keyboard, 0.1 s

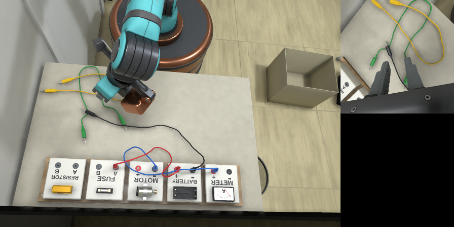R -104 661 317, -39 92 7, 52 15 84, 26. Camera 789, 11 92 36, 99 -12 0

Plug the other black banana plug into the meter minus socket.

> f3 s1 i2 q1
